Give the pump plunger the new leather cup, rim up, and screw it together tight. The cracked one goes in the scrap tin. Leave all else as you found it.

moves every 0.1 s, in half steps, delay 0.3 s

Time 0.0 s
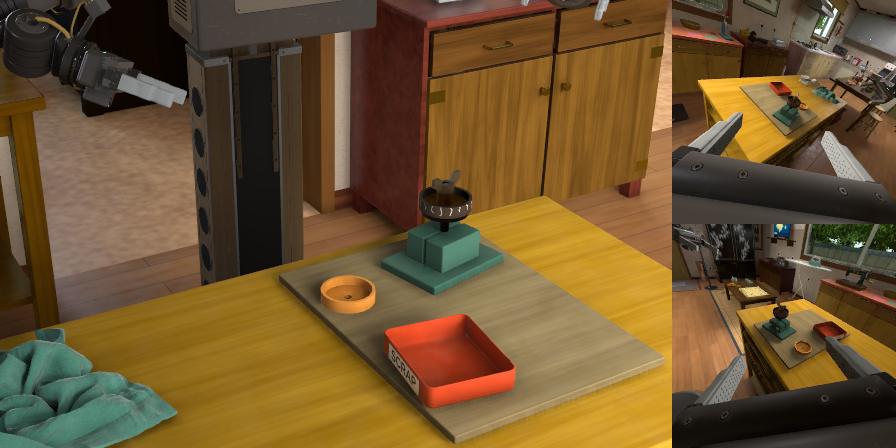C527 R445637621594533488500468405110e341634676 L591626698467530411406489531110e618642810

hold
B504500500
B515500500
B529500500
B542500500
B551500500
B558500500
B560500501
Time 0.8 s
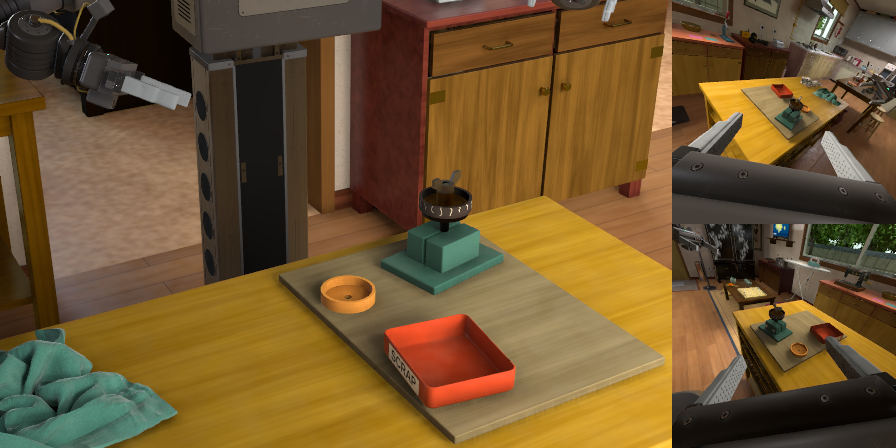C527 R449636612594533488499468405110e346634666 L596626689467530411406489531110e622642800

B558500501
B552500500
B542500500
B531500500
B517500500
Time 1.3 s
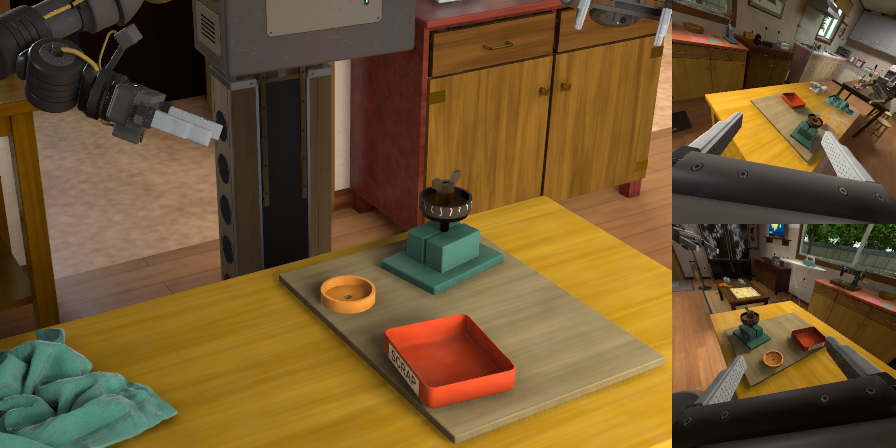C527 R463637583594533489500468405110e360634638 L610626660467530411406489531110e635642772

hold
hold
hold
hold
hold
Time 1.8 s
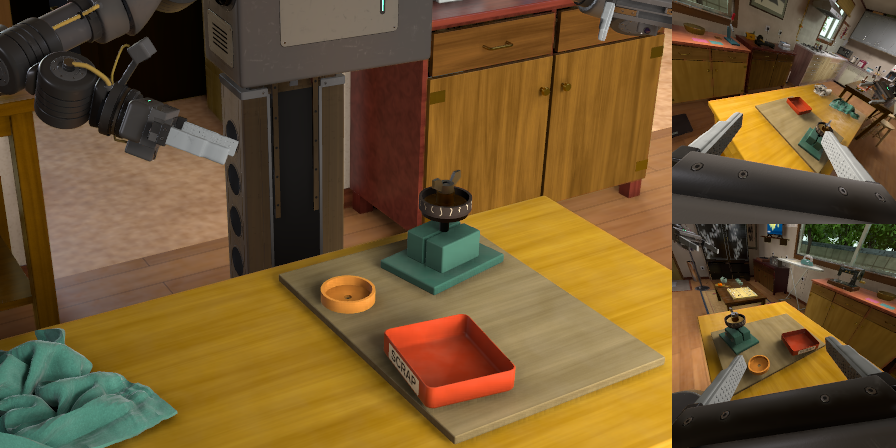C527 R467637575594533489500468405110e363634630 L613626653467530411406489531110e639642764

hold
hold
hold
R515502503503504506500
R536508507508510513500
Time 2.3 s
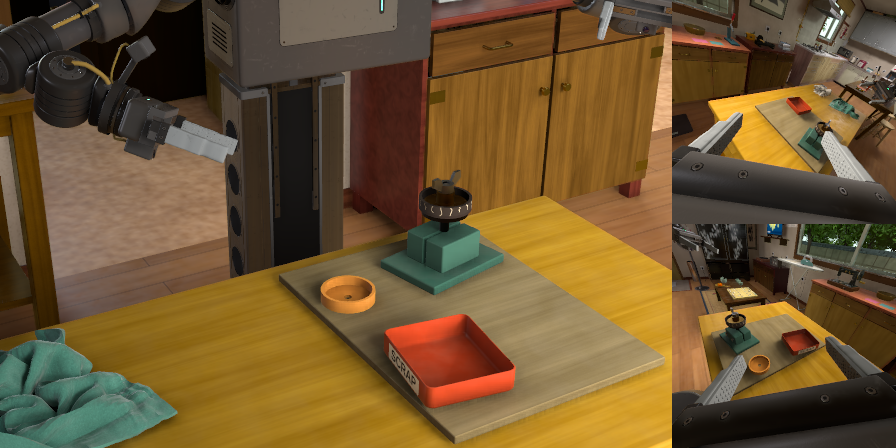C527 R467637576594533488500468405110e363634630 L613626653467530411406489531110e639642764

R564514516518520521500
R586518525524528528500
R596520533527530534500
R596518535527530536460
R586516537525530534460e635438404
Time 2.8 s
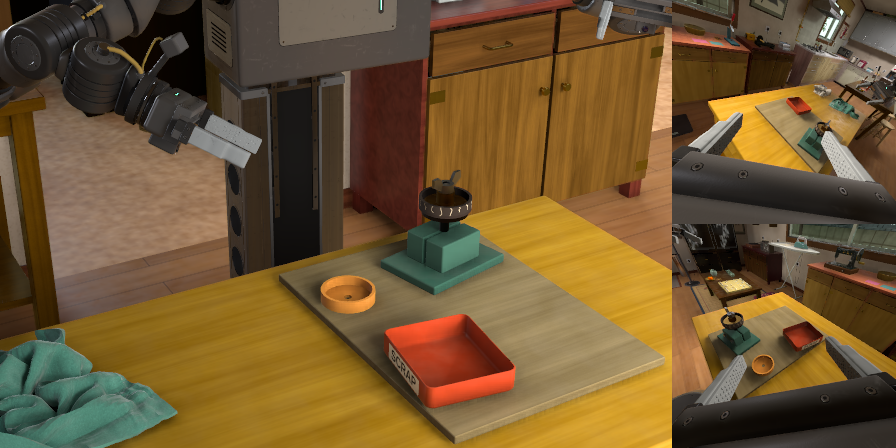C527 R479640579586547482491479403110e373635620 L613626653467530411406489531110e639642764

R578512538522528532460e619398421
R575512541522528532472e614366436
R576514547524530532500e625352452 Le502500500
R581518552527532536500e645350469
R584520556529534537500e665364491
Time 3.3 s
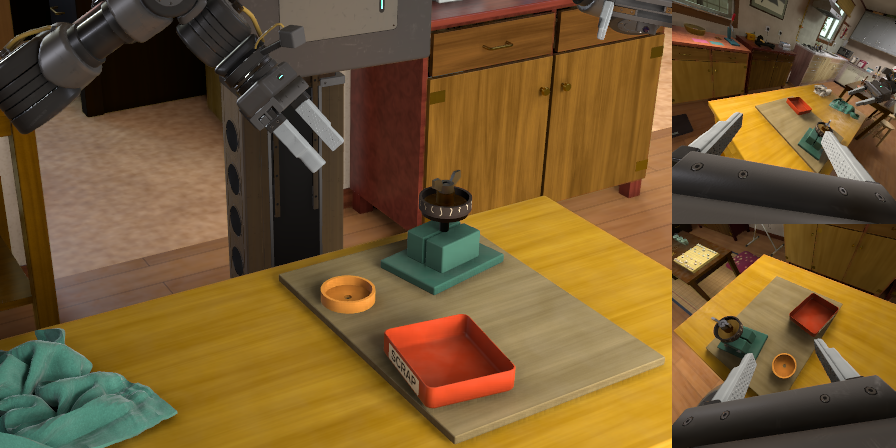C527 R501644588562575476470494405069e405617597 L613626653467530411406489531110e639642764

R584520559530534539500e676380514
R585524561530536539500e677398534
R582526560530534539500e672418551
R578530557527532536500e656438562
R568530548524528530500e632458565
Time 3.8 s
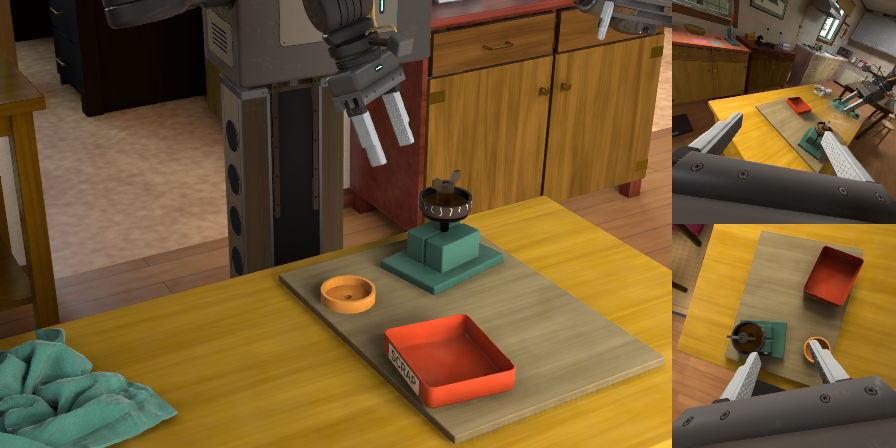C527 R524649603527595484442503418068e448583596 L613626653467530411406489531110e639642764

R549524534516520521500e598474555
R528516517510512512500e558486536
R510508508
hold
hold
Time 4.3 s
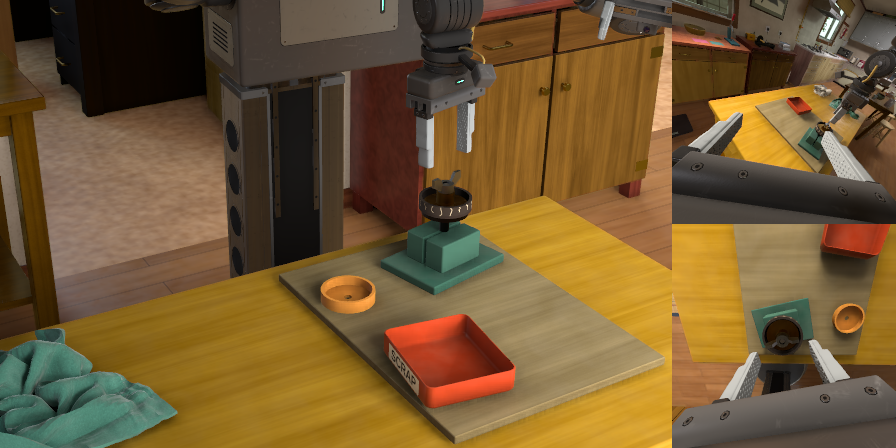C527 R539656613501600499425500433068e478573610 L613626653467530411406489531110e639642764

hold
R500502500
R500510498
R498520498e507500503
R497534496500498502500e507502503
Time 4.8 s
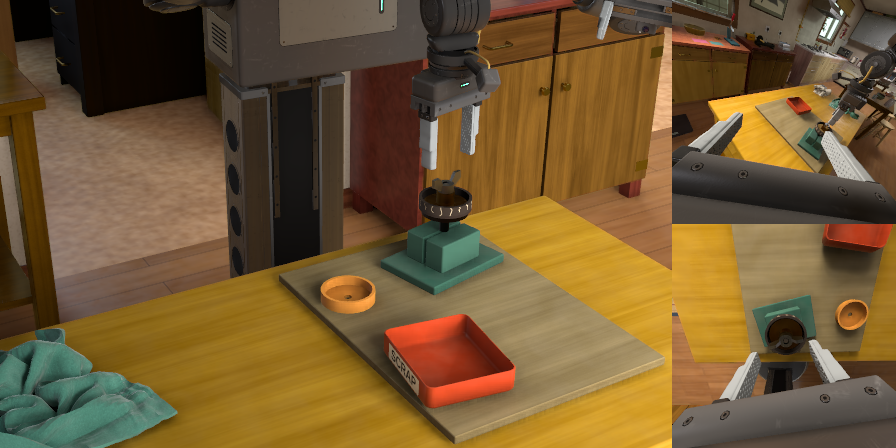C527 R539656614500600500425500434068e479573611 L613626653467530411406489531110e639642764

R498542498e508514499
R500538498
R500526498
hold
hold
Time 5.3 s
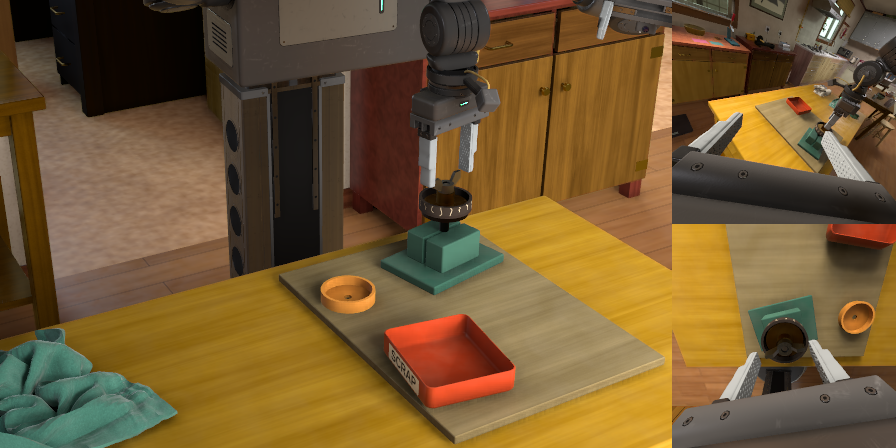C527 R539665613499600500426500433068e480576610 L613626653467530411406489531110e639642764

hold
R500500500500500500460
R500500500500500500460
R498500500500500500460
R500500502500498500460
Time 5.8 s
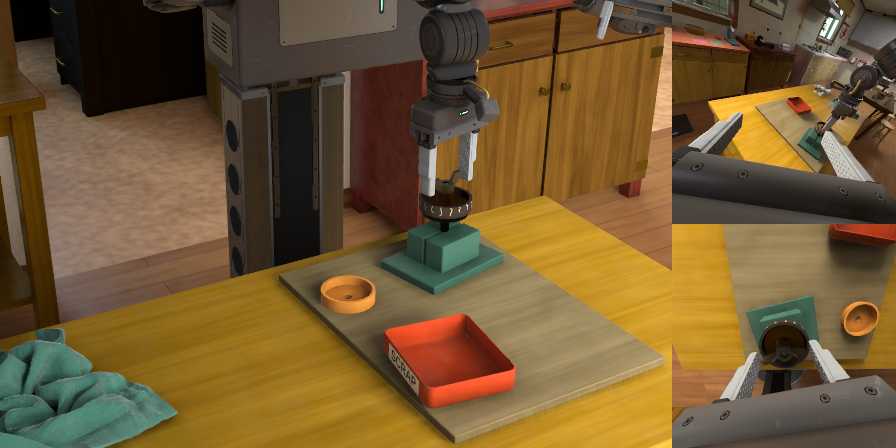C527 R539666613500600500426500433065e481576610 L613626653467530411406489531110e639642764

R500500502500500500490
R500500502500500500490
R500500502500476500490
R500500502500432500500
R500500502500416500500
R500500502500432500500
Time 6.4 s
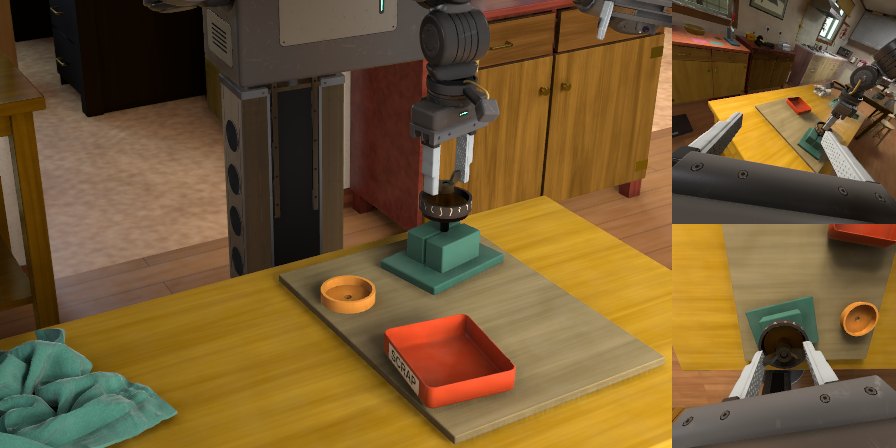C527 R539666613499600500427500432053e481576610 L613626653467530411406489531110e639642764

R500500500500462500515
R500500500500484500500
hold
hold
R489500504
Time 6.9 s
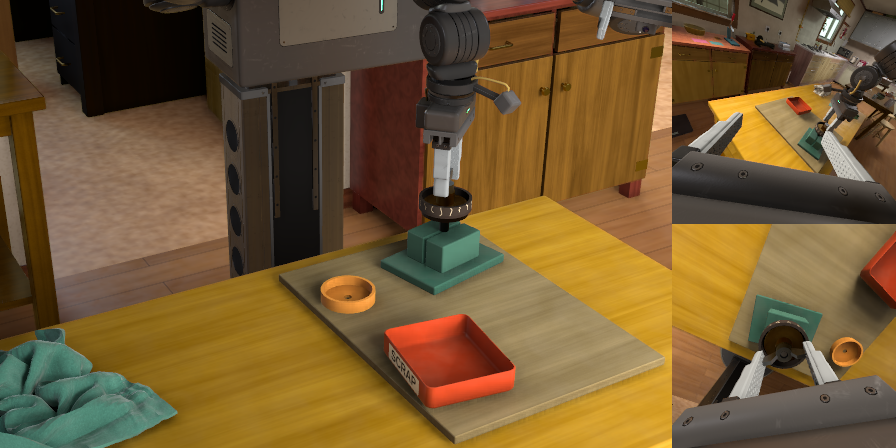C527 R539666613499600500470500404064e481574612 L613626653467530411406489531110e639642764

R474500511
R474498523
R489498539
R503500538
R506500521
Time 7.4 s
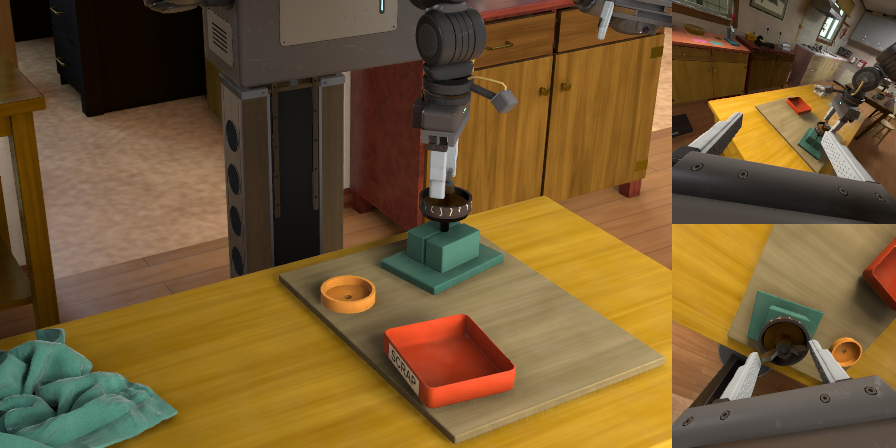C527 R536666614499600500471499404068e478573610 L613626653467530411406489531110e639642764

hold
hold
hold
hold
hold
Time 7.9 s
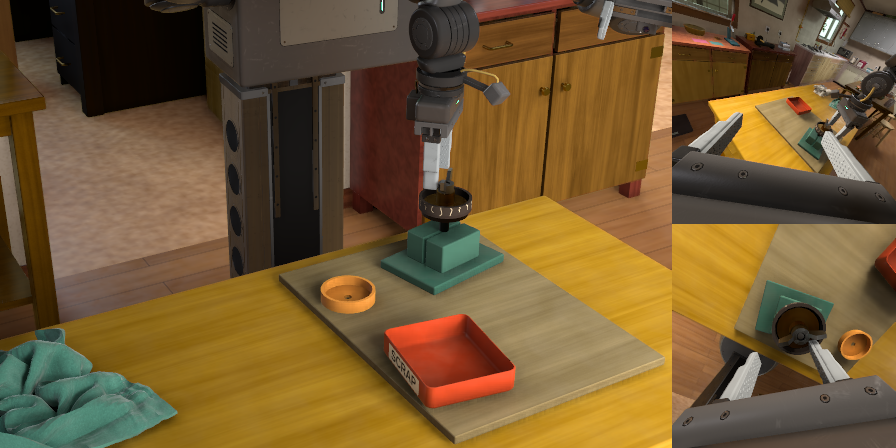C527 R536666620499600500471499404068e479573611 L613626653467530411406489531110e639642764

R516500489500504500500
R530500478500508500500
R547500481500512500500
R558500493500514498500
R554500514500516498500e544504528
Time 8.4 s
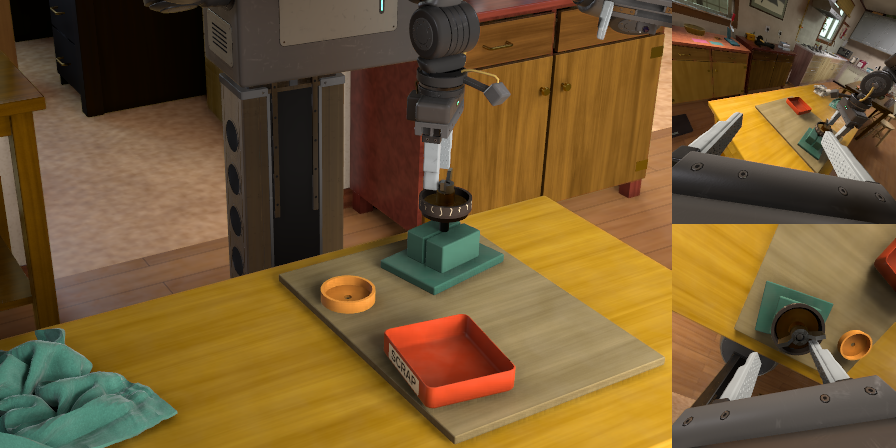C527 R538666619499600500469500405067e482573612 L613626653467530411406489531110e639642764

R535500536500516500500
R507498546500516500500
R481498548500514498500
R459500530500514498500
R449500508502516500500
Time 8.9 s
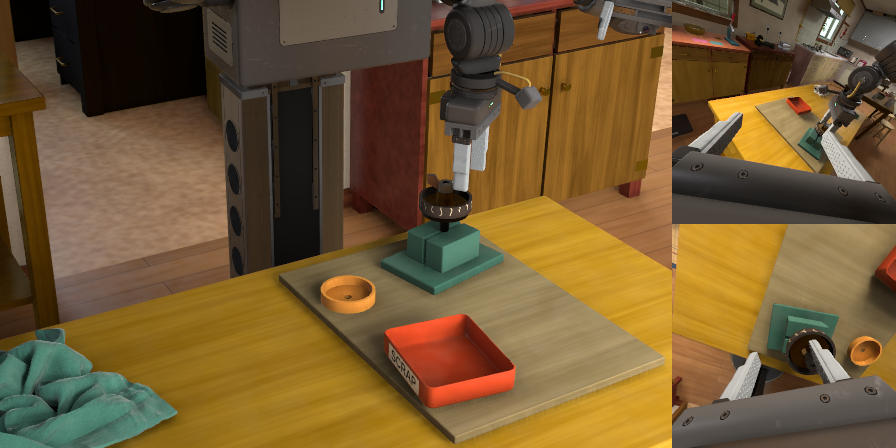C527 R548666621499600500456499410068e490575617 L613626653467530411406489531110e639642764

R456500480502516502500
R472500460500516502500
R500500447500516500500
R527500446500518500500
R551500458500516500500
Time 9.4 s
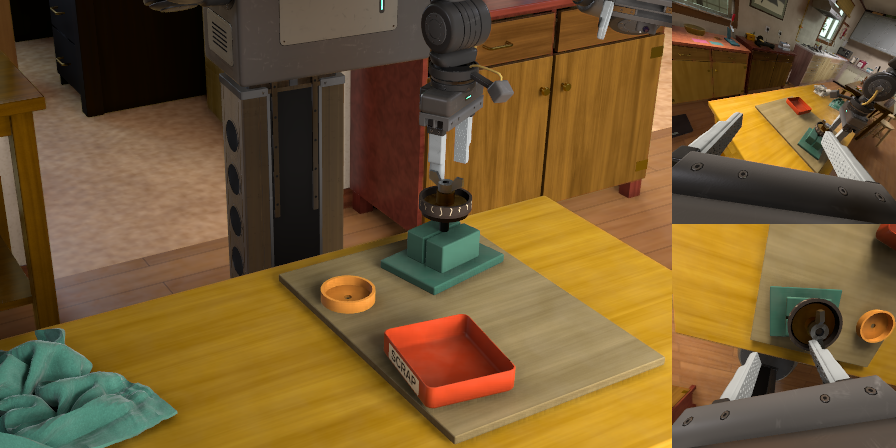C527 R540666625500600500446500416067e483574612 L613626653467530411406489531110e639642764

R560500483500514500500
R553500512498514500500
R533498536498516500500
R507498548500516498500
R481498548500516498500
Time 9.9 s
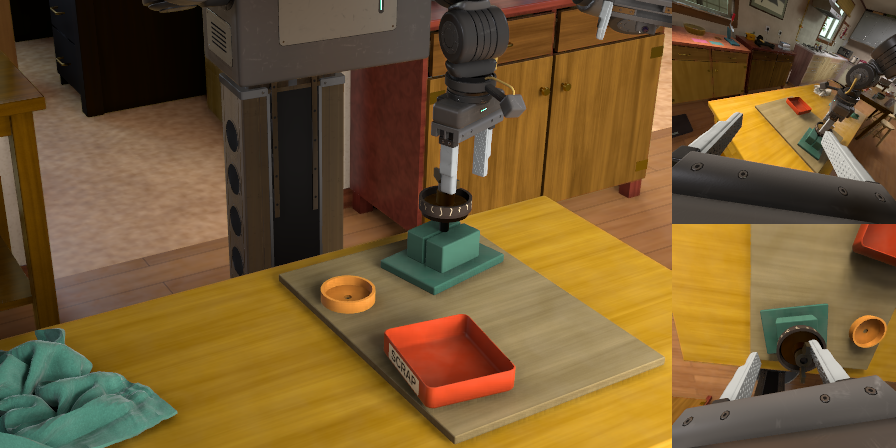C527 R547666615499600501434500425068e488577615 L613626653467530411406489531110e639642764

R461500532500514498500
R451500511500516500500
R456498482502516500500
R472498458502516500500
R495500442500516502500
